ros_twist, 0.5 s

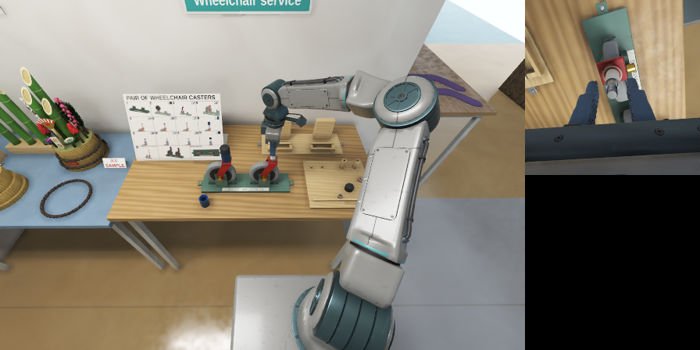R 604 109 206, 0 0 -100, -99 17 0, 32. Base. Head 0 51. Camera 0 150 799, 63 0 -78, 0 -100 0

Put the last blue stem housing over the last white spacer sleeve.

twist: {linear: {x: -0.105, y: 0.135, z: 0.053}, angular: {x: 0.00, y: 0.00, z: 0.00}}
gripper: {position: 0.053}
cmd_vel: {linear: {x: 0.000, y: 0.000}, angular: {z: 0.000}}
head: {pan: 0.00, tilt: 0.00}
